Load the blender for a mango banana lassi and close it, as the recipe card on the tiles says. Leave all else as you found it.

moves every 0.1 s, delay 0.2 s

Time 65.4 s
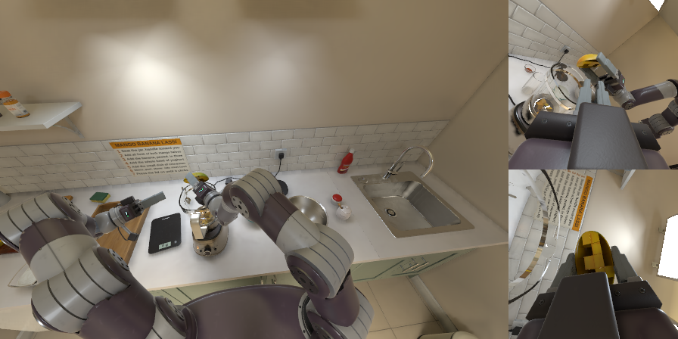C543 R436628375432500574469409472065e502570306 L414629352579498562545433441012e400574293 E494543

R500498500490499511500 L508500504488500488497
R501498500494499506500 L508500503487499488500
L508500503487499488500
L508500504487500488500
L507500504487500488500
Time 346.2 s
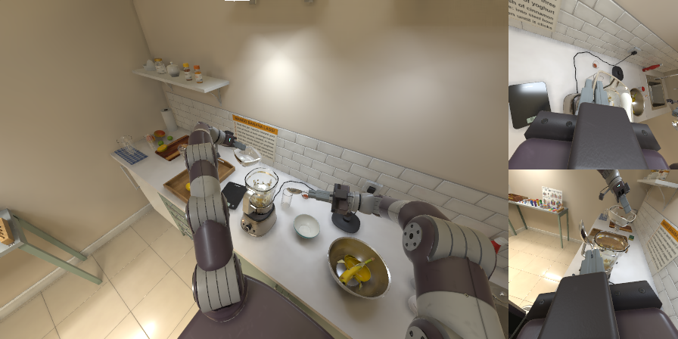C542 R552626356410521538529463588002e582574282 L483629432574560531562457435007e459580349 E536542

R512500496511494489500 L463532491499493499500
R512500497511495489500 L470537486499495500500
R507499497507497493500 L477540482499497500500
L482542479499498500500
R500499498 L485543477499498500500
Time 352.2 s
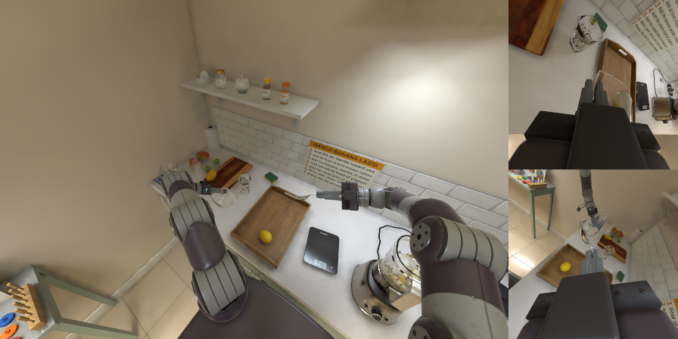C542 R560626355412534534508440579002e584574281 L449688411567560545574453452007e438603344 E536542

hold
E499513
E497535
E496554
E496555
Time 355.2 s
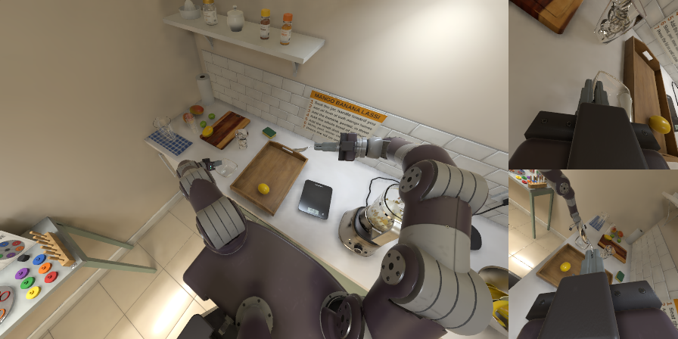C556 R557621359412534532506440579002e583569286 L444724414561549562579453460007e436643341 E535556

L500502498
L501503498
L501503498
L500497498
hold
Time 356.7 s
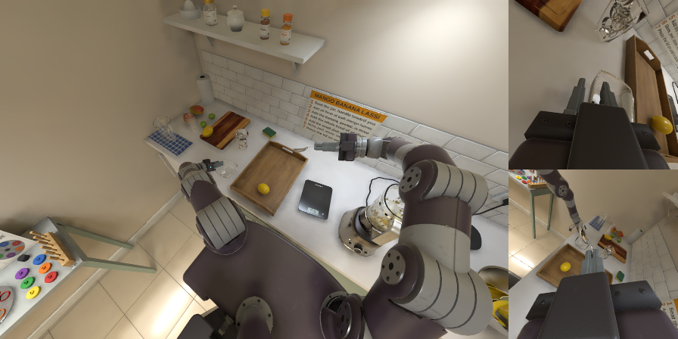C556 R557621359412534532506440579002e583569286 L444726414561549562579453460034e437647340 E535556

hold
L500497499
L497491500
L494484501
L493480502
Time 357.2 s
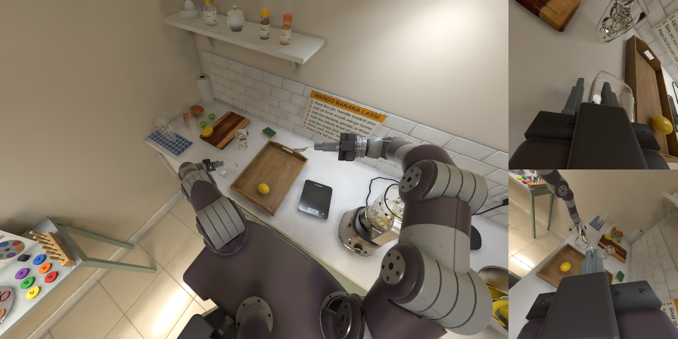C556 R557621359412534532506440579002e583569286 L444725414561549562579453460034e436645340 E535556

L493479502
L490474500
R500500498 L486467498
R500508498 L484462497
R500516498 L486462495499502500504
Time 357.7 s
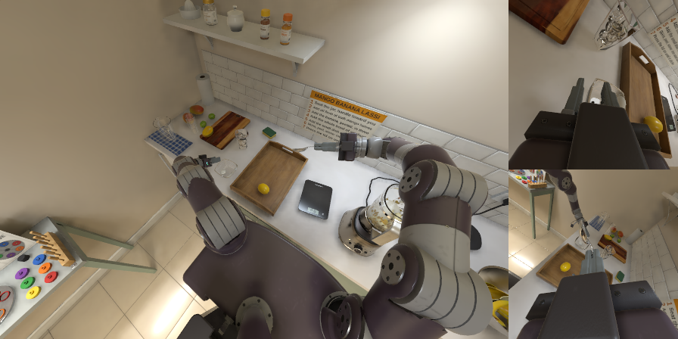C556 R557621359412534532506440579002e583569286 L439716415561549563579453460034e433636342 E535556

R500519499 L499469492498508502500
R499519500 L516478488497515503506
R499519500500500500500 L534480483496518501500
R500520499 L545478478495518499504
R500520498 L550476476495518498500
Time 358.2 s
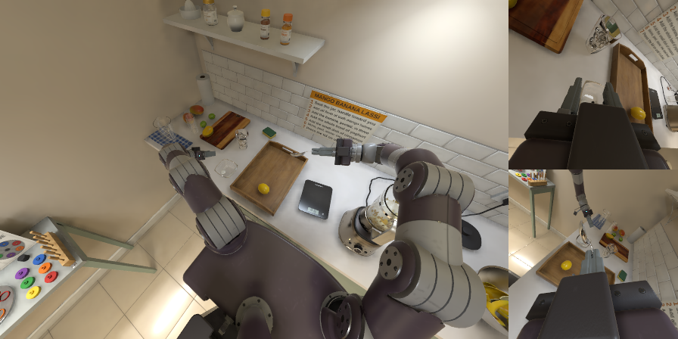C555 R557631360411534532506440579002e585575289 L439698412567553552574454451042e431616345 E535556

R499519498 L551476475496517498504
R499519498500500500500 L551476475496517498500
R499519498 L550476475496516497504
R499519499 L549477475496516497500
R498519499 L549477475496516498503
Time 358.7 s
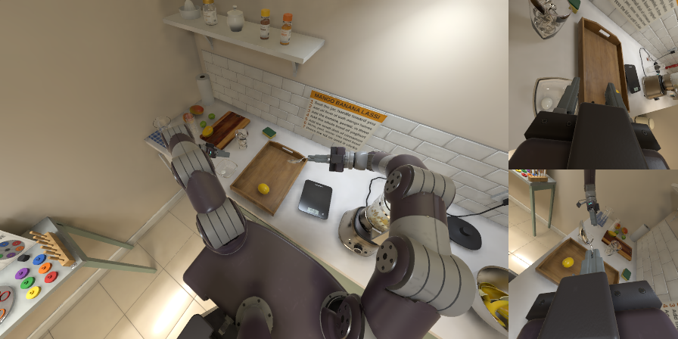C555 R556642360411534532506440580002e585583292 L465686400580554525555448435054e441598349 E535556

R499519498 L548477474497515498500
R499520497 L548476473497514498504
R499520497 L548476473497514498500
R499518497 L548476472497515498503
R499510498 L547476472497515498500
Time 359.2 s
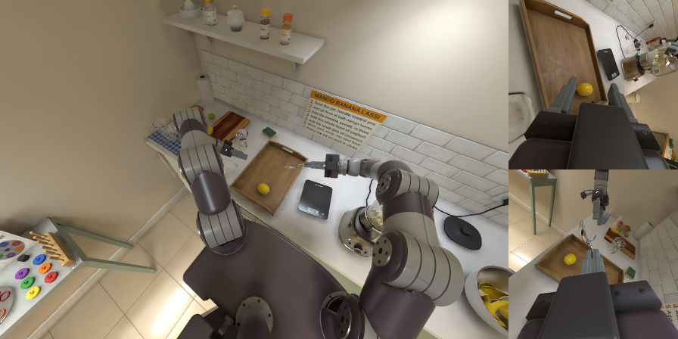C556 R555654360411533531506440580002e586591294 L491674387585552500535442426061e456584351 E535556

L546476472497514498500
L545476472497513498500
R500499498 L545476471498513498500
L543477472498513498500
L540478474498512499500
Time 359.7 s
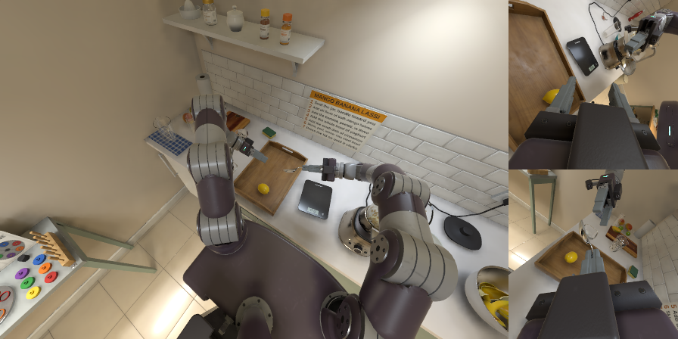C556 R555658360411534532506440580002e586592295 L514663375584550478517438423064e470575349 E535556

L534481477498510499500
L526485482499507498500
L515491489
L505496495500502499500
hold
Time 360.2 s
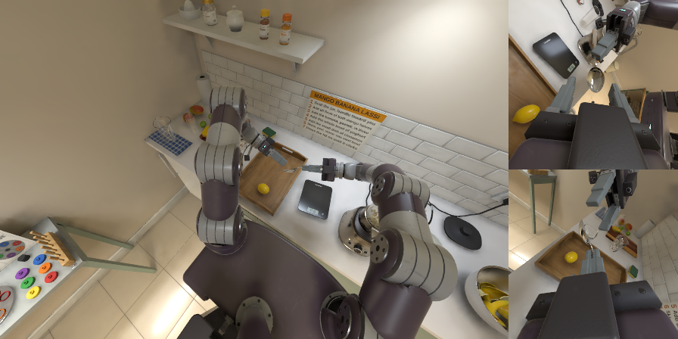C556 R555658360411534532506440580002e585593295 L533653363579548461501436423064e483568346 E535556

hold
hold
hold
L501499498
hold
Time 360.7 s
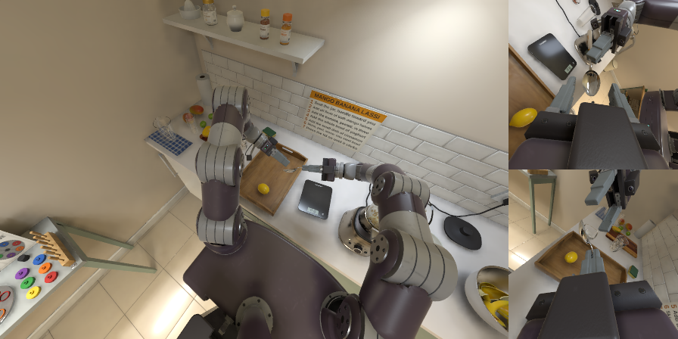C556 R555658360411534532506440580002e585592295 L534652362578547460499436423064e485568345 E535556

L501499498
hold
R500499498
hold
L504503496500499499500
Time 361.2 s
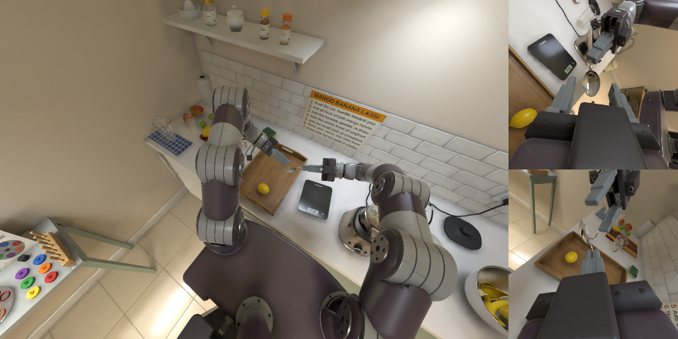C556 R555658360411534532506440580002e585592295 L535652362578547460499436423064e485568345 E535556

L510509491501499497500
L513511489501499496497
L513509490500499497500
L512507491500499498495
L510506492
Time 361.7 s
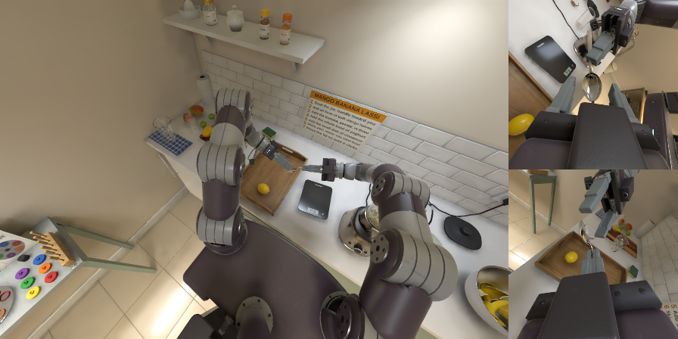C556 R555658360411534532506440580002e585592295 L539656359581544461497436423061e487571346 E535556

L507503494
L503501497
hold
hold
hold
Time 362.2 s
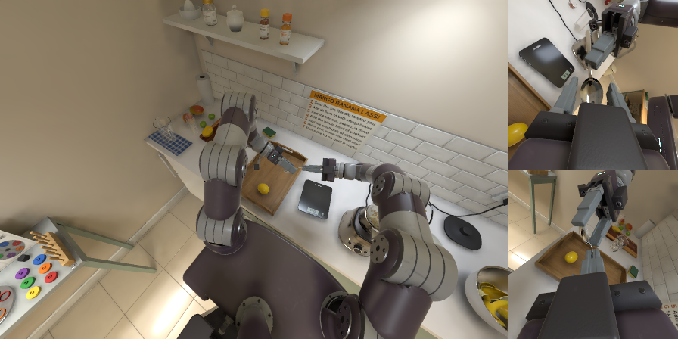C556 R555658360411534532506440580002e585592295 L543658357582543462497437423056e489572347 E535556

L500498498501500500494
hold
L500499498500500500494
hold
L500499499500500500494
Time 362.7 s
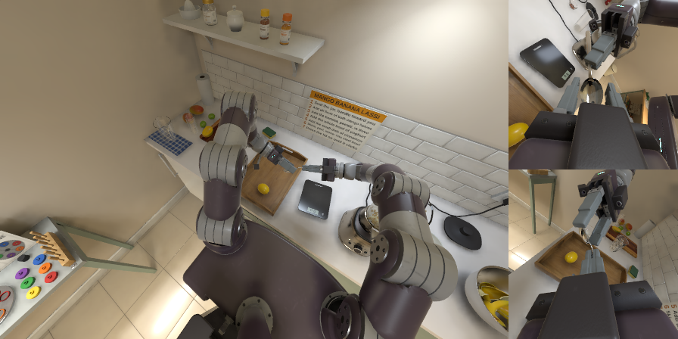C556 R555658360411534532506440580002e585592295 L543658357582543462497437422050e489572346 E535556

hold
L501499498500500500494
hold
hold
hold
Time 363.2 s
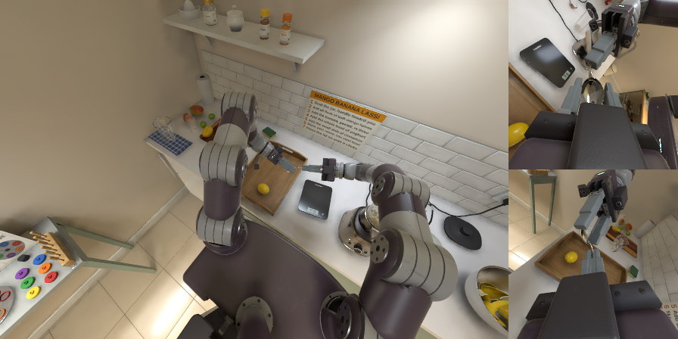C556 R555658360411534532506440580002e585592295 L543658357582543462497437422041e489572346 E535556

hold
hold
R499499498500500500532
hold
hold
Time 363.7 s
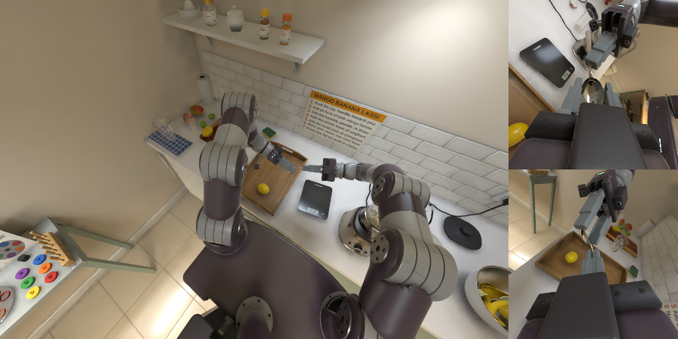C556 R555658360411534532506440580002e585592295 L543658357582543462497437422041e489572346 E535556

hold
hold
hold
R506497497
R517493493
